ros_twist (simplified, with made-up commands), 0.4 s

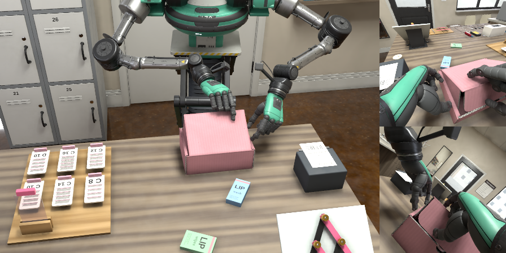R 482 67 123, 53 24 -81, 69 42 58, 35, tips 14 13 125, 15 83 126, 6 43 73, -10 41 66, -21 39 60. L 508 147 90, 9 -57 -81, -99 -14 -1, 33, tips 13 -15 125, 16 -83 125, 6 -44 75, -10 -41 66, -21 -39 60. Base. Camera 1628 -24 937, -80 -2 -60, -3 100 0

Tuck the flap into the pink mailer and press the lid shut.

right_twist: {linear: {x: -0.067, y: -0.008, z: -0.020}, angular: {x: -0.06, y: 0.51, z: 0.01}}
right_gripper: {position: 0.021}
right_thumb: {thumb_x: 0.002, thumb_y: 0.011, thumb_z: -0.002}
right_index: {index_x: 0.001, index_y: -0.016, index_z: -0.001}
right_middle: {middle_x: 0.000, middle_y: 0.002, middle_z: -0.009}
right_ring: {ring_x: 0.000, ring_y: 0.000, ring_z: -0.006}
right_little: {little_x: 0.000, little_y: 0.000, little_z: -0.008}
left_twist: {linear: {x: 0.001, y: 0.002, z: 0.003}, angular: {x: 0.00, y: 0.00, z: 0.00}}
left_gripper: {position: 0.016}
left_thumb: {thumb_x: 0.014, thumb_y: -0.034, thumb_z: -0.003}
left_index: {index_x: 0.000, index_y: 0.027, index_z: -0.003}
left_middle: {middle_x: 0.000, middle_y: 0.000, middle_z: -0.008}
left_ring: {ring_x: 0.000, ring_y: -0.002, ring_z: -0.006}
left_little: {little_x: 0.001, little_y: 0.000, little_z: -0.006}
cmd_vel: {linear: {x: 0.000, y: 0.000}, angular: {z: 0.000}}
